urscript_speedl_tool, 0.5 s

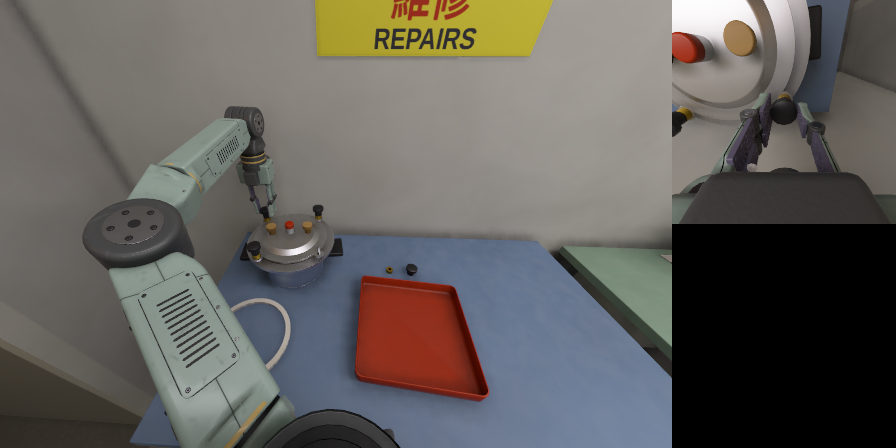R -218 381 573, 0 100 0, -100 0 8, 32. Base. Camera 561, 0 61 79, 100 0 0

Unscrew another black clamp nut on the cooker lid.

speedl(in_tool([-0.002, 0.000, 0.000, 0.00, 0.00, -2.10]), a=5)
rq_move(207)
set_base([0.000, 0.000, 0.000])
